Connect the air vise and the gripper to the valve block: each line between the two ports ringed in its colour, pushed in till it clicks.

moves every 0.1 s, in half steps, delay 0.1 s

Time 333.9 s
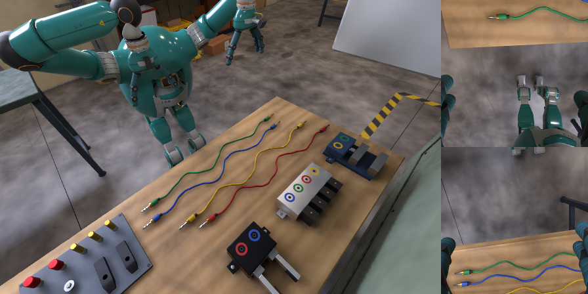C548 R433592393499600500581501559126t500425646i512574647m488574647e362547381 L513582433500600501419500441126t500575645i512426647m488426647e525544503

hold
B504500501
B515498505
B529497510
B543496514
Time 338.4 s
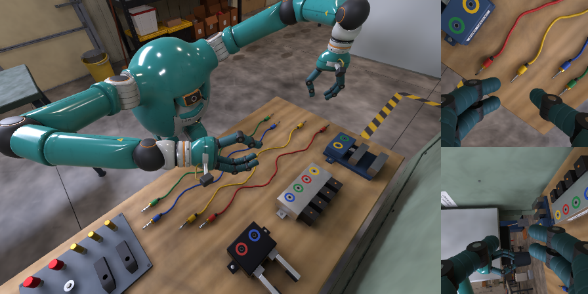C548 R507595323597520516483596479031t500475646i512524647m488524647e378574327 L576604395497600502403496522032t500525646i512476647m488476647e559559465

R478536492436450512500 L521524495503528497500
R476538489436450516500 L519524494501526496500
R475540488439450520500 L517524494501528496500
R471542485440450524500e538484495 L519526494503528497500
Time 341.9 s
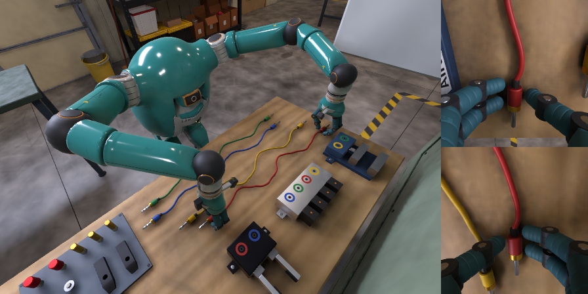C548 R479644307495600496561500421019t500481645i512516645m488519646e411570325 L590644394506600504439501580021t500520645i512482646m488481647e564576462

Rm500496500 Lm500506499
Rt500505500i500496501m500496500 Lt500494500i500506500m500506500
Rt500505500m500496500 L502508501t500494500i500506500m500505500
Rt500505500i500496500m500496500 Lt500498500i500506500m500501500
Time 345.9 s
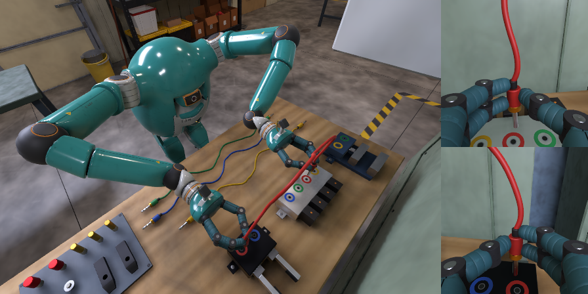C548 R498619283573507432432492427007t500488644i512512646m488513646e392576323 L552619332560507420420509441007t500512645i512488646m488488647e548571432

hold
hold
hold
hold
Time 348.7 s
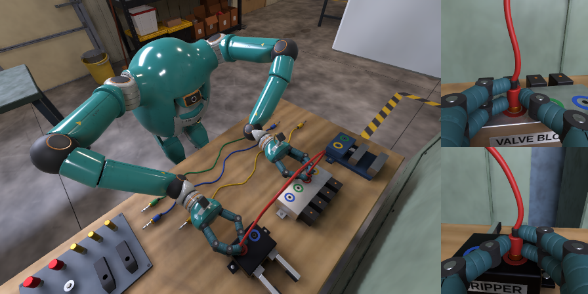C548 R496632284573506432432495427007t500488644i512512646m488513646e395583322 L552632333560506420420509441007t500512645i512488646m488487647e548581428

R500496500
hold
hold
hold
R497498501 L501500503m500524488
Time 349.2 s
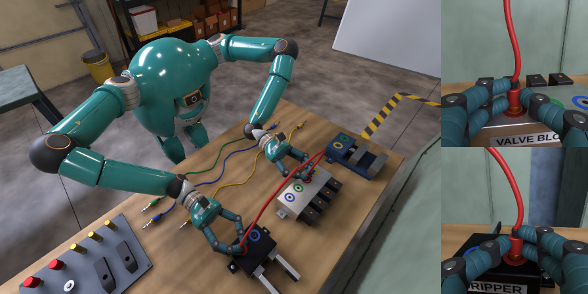C548 R496632284573507432432495427007t500488644i512512646m488513646e395582322 L552632333560507420420509441007t500512645i512488646m488488647e548580428

R494498504t500523487i500482492m500480491 L498500506t500477487i500518491m500519491
R484492515t500507495i500496497m500494496 L488492519t500492495i500504497m500505496
R471484525499498502500t500491500i500509500m500507499 L477482538t500509500i500491500m500492500
R459472534500488506500t500486501i500513501m500511500 L472464562502508501500t500513501i500487501m500488501
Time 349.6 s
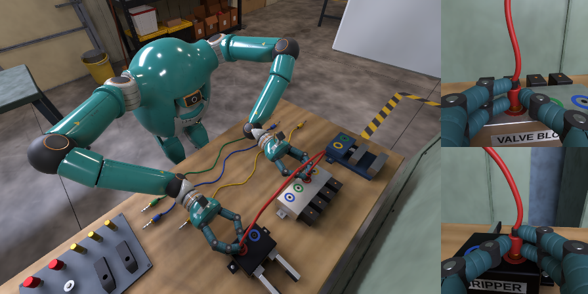C548 R493630286573507432432494427001t500491642i512510644m488511644e391581322 L550630336560506420420508441001t500509642i512490644m488490644e549578429

R460470532501474515500 L480454569506520502500
R467468524502460522500 L498452568512538502500m500492501
R471470519503452527500m500503501 L513456567519552501500
R473470515506452528500i500501500 L519464567522558500500
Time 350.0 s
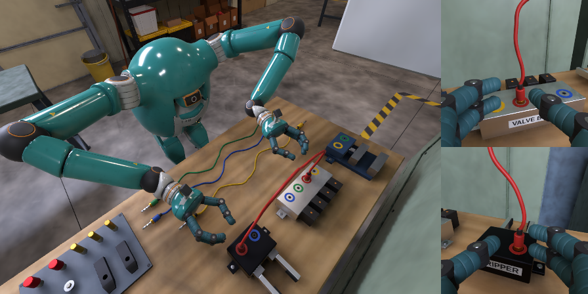C548 R487624292584516449450488414031t500475645i512524647m488523646e377576327 L548622349543512410410510458031t500525646i512477647m488477647e555569443

R474470512508454529500 L522472562522558500500
R477474510508460531500 L524482556522554498500
R477478510506464534500 L524488550523552496500
R479476516506466534500 L527490549525548497500
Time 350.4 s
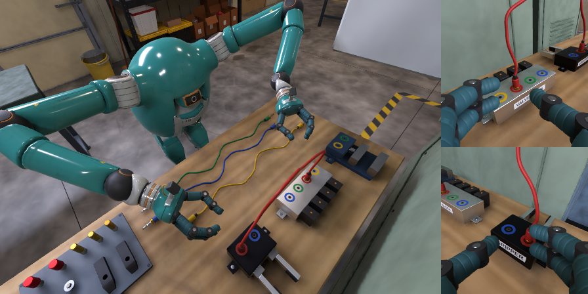C548 R482618295590537478482486403032t500475645i512524647m488524647e364573333 L551616362505527404401514499032t500525646i512476647m488476647e562562477

R475480516504470540500 L531496553533544493500
R473484515500474545500 L531498553538542489500
R470488517494476549500 L527498553544540485500
R470496518489478551500e526480493 L521500551548538480500
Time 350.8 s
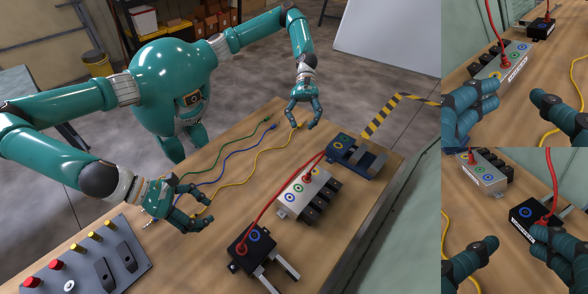C548 R476615299578563497508485401032t500475645i512524647m488524647e365568334 L556615373478549416407516534032t500525646i512476647m488476647e564570494

R470502518485478552500 L520502548551534472500
R471510519482478553500 L519508546553528467500
R476514519483476551500 L519512546554522465500
R478518517485474550500 L519514546553520462500
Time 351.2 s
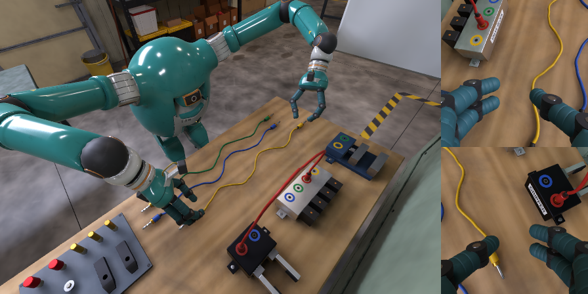C548 R469616303545589498533481408032t500475645i512524647m488524647e374562333 L562617386477584451423515562032t500525646i512476647m488476647e562562488

R481524516489474551500 L519518546555518463500
R484530513491474552500 L518524543554516465500
R488534510494476549500 L517532541551512468500
R490536509496480544500 L516538538547508473500
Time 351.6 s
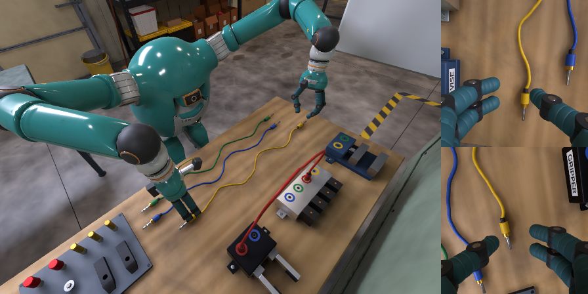C548 R465622306514599497554490416032t500475645i512524647m488524647e384558331 L566621395494598484434508574032t500525646i512476647m488476647e560557479

R493538508499486532500 L511542528532506482500
R496536505500492517500 L506542519516504491500e497500480
R497522501499496508500 L502530511
L501508503501500498500
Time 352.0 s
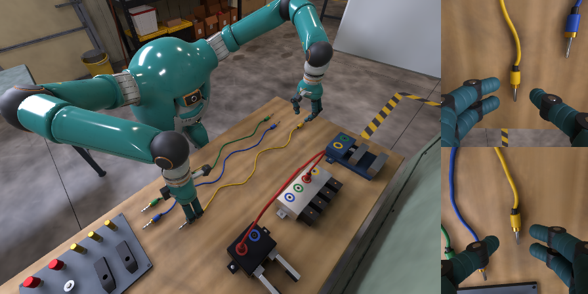C548 R463630307494600496562501422032t500475645i512524647m488524647e396557330 L568630401505600504437500578032t500525646i512476647m488476647e559556471

R502500501 L500500500
hold
hold
hold
R502516501501496498500t500505500i500495500m500495500 L500516500502498501500t500497499i500502499m500502499
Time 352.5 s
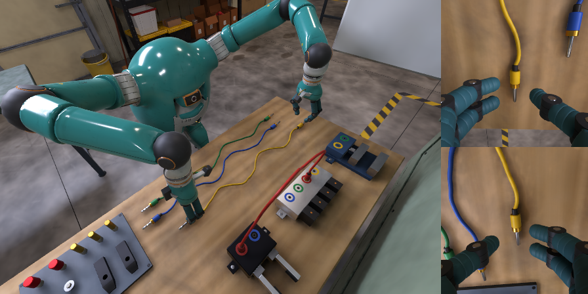C548 R463630307494600496562501422032t500475645i512524647m488524647e397557330 L568630401505600504437501578032t500525646i512476647m488476647e559556471

R504532501501492498500 L499532502502496501500t500487496i500510497m500510497
R504546500500492500500t500501500i500499500m500499500 L500542500500496500500t500496499i500503499m500503499
R504548500498494499500t500507498i500494498m500494498 L500546500500496500500t500487495i500510497m500510497
R502544501t500501500i500499500m500499500 L500544500t500503502i500499502m500499502
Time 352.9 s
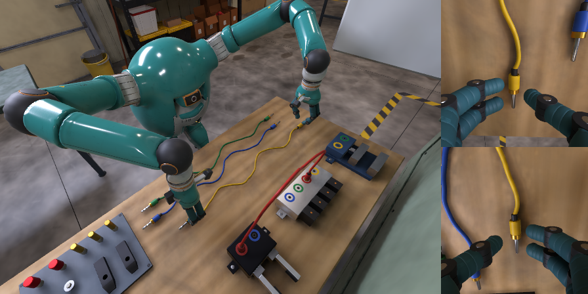C548 R464635307495600496566500424025t500478645i512520647m488520647e397559329 L568636401505600504435500576018t500517643i512482645m488482645e560558470

R500536500500498500500t500507499i500495499m500494499 L500536500t500495499i500504500m500504500
R500528500t500498501i500501501m500501501 L500524500t500506503i500496502m500496502
R500518500 L500518500
R500510500 Lt500505502
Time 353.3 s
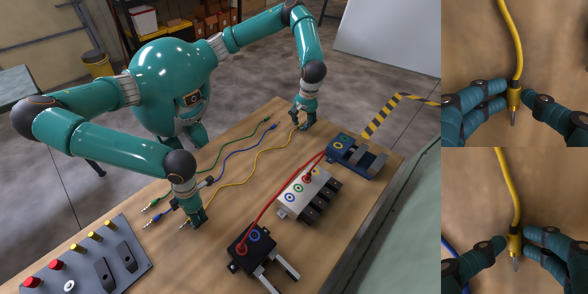C548 R464644307495600495567500426018t500482645i512518646m488517646e399562327 L568644401505600505434500576016t500517644i512483646m488483646e561561469

Ri500502501 Lt500503501
Ri500503501m500501500 Lt500503501i500496501
Lt500504501
Rt500503500i500498501m500495500 Lt500499501i500501501m500504500
Rt500504500i500497501 Lt500497501i500502501
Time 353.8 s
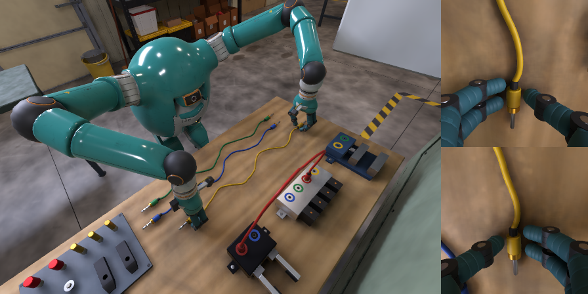C548 R464644307495600495567500426020t500480645i512517646m488519647e398563327 L568644401505600505434500576019t500518645i512483645m488481646e561561469

Rm500495500 Lm500504500
Rt500504501i500496501m500495500 Lt500496500i500504500m500505500
R499506502t500504501m500495500 Lt500495500i500504500
Rt500499500i500496500m500499500 Lt500495500i500504500m500505500
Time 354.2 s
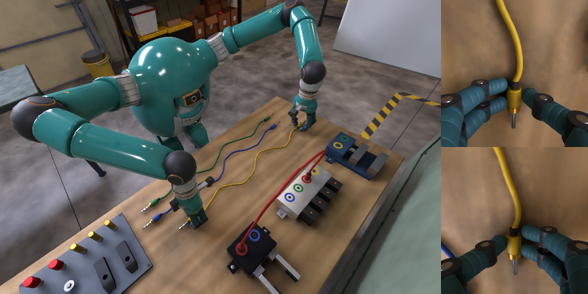C548 R464644307496600495567499426013t500484646i512515646m488514647e398563327 L568644401505600505434500576014t500516645i512485646m488485647e561561469

Ri500495500 Lt500501500i500504501m500499500
Ri500495500 Lt500499499i500499500m500501499
Ri500495500 Lt500488495i500507497m500510496
Ri500495500 Lt500475488i500515493m500519492
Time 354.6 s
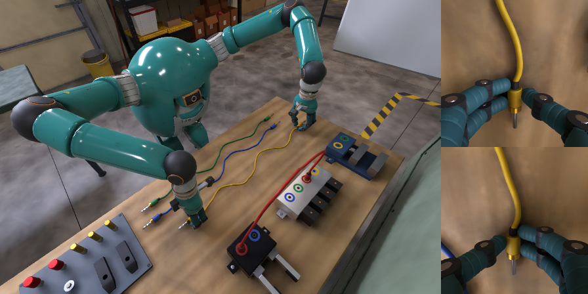C548 R464644307496600495567499426013t500482646i512511647m488513647e398563327 L568644401505600505435500576011t500515645i512487646m488487646e561561469

Rt500512495i500493497m500491496 Lt500469482i500522489m500524488
Rt500523489i500485493m500482492 Lt500471483
R497502501t500531483i500479489m500476488 L502502501
R503482503t500529484i500479489 L502486501
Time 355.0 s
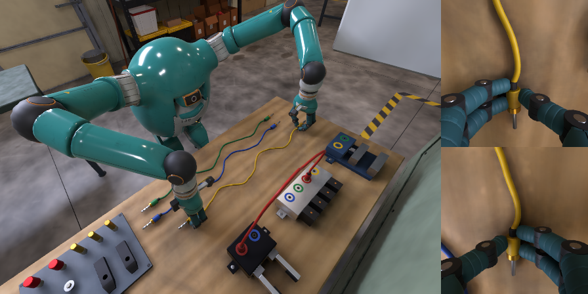C548 R464644307495600495567500426008t500486644i512510646m488511646e398563327 L568644401505600505434500576007t500512644i512488645m488487646e561561469

R509458505501500498500 L503466499496498500500e495484513
R522438510506502485500 L504446495482492502500e497480537
R533432515511506470500 L504440495471486504500e500486562
R548434520519510456500 L507438492461482507500e501494575
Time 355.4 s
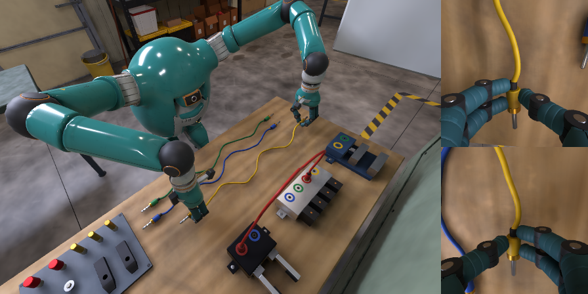C548 R467635309503600498566497425007t500486644i512510646m488511646e397560328 L569636400504600496432506573007t500512644i512488645m488487646e560559472

R557442526522512448500 L511442489456478509500
R563448526525514445500 L512448485453478512500
R564456529526514443500 L512454485452480514500
R568464530526514443500e468516501 L513460483451482516500
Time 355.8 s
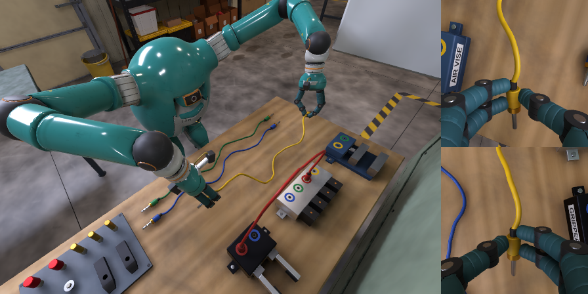C548 R481622314540591512555487418007t500486644i512510646m488511646e388562329 L571624397500594465420522557007t500512644i512488645m488487646e560560489

R570468531524514443500 L513466483451482518500
R574470530522514442500 L513470483451484518500
R576476531518516442500 L513472482451486518500
R577480533513522443500 L515474478449486517500
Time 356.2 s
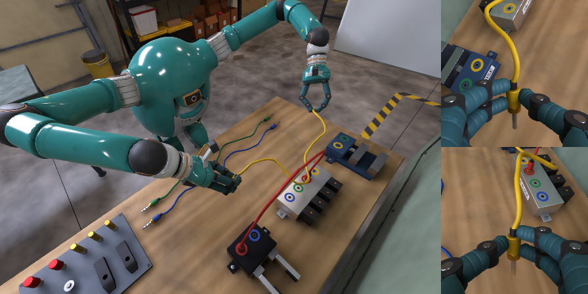C548 R497614321574564519539481410007t500486644i512510646m488511646e382566328 L573616392497575434411528536007t500512644i512488645m488487646e560565502

R577482533510528444500 L515478478449486517500
R576486535508532450500 L514480475452484514500
R575488535508534456500e567466498 L514482473456482513500
R575486535507538460500e594466499 L516484470459478512500
